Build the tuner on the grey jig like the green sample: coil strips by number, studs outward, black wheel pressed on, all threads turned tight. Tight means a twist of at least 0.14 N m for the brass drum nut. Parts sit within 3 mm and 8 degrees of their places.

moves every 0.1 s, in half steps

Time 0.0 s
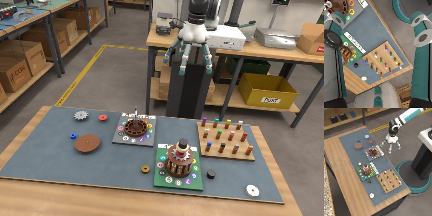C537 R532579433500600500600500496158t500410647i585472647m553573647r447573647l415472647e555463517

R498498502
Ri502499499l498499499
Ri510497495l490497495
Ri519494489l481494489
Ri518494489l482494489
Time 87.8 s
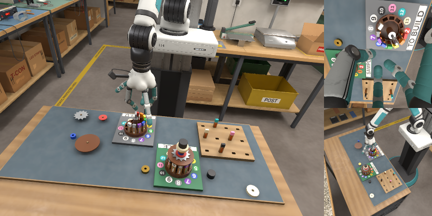C537 R492612402500600500583500556023t500480647i612464630m512516647r489515646l387463629e508472466

R601510485500578500500
R599514485500580498500
R599520485500580498500
R599524485500580498500
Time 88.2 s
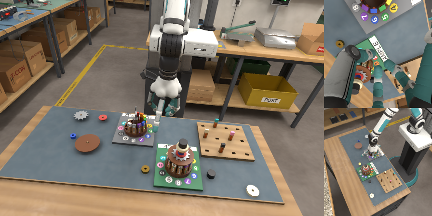C537 R514615398500600500600500501023t500480647i612464630m512516647r489515646l387463629e517473462

R599526485500580498500
R599528485498580500500
R599530487498580500500
R601528485500582498500
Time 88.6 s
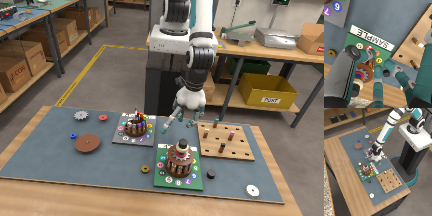C537 R535621394499600500584501445023t500480647i612464630m512516647r489515646l387463629e527478456

R603530484500582498500
R603530484500582498500
R603528484498584498500
R597524485498580498500
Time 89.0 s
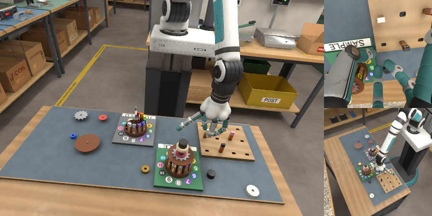C537 R558628390499600500537501407023t500480647i612464630m512516647r489515646l387463629e539486451

R583522487500568498500
R561518491500552498500
R534512496498530498500
R514506498498514498500
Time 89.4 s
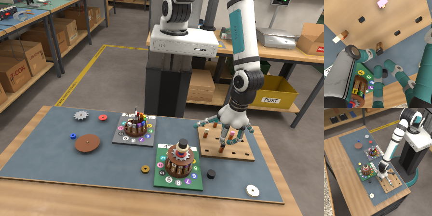C537 R572633388499600500498500400023t500480647i612464630m512516647r489515646l387463629e547491448

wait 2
R498498502
hold
R498500502
R498506500
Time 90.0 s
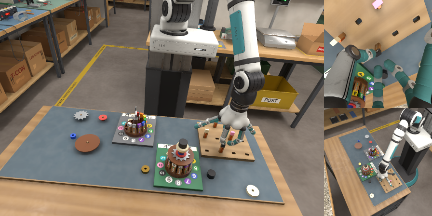C537 R573633388500600500496500400023t500480647i612464630m512516647r489515646l387463629e547492448

R498514500
R498520502
R498524502
R498524502
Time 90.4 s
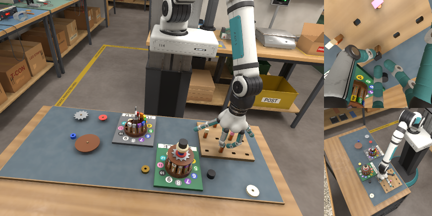C537 R573637387500600500496500400023t500480647i612464630m512516647r489515646l387463629e548495446

R496522502t500503500m498498500r501498500
R496514502t500505500m497496500r502497500
R498506502t500505500m497496500r502496500
Rt500505500m496495500r503496500
